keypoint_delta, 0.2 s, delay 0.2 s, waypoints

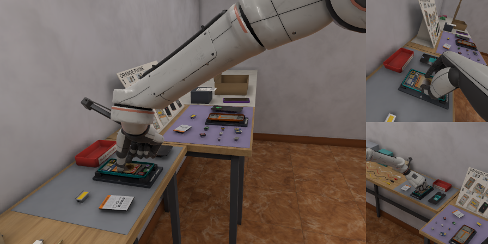R -194 365 644, -41 91 12, 28 0 96, 12, tips 21 44 176, 22 94 178, 9 62 98, -14 57 87, -30 57 78. Camera 409, -2 35 94, 100 5 0

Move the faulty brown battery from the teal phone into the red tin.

R496473505503500510496500487t501509498i501491498m500500494r499502494l499501495
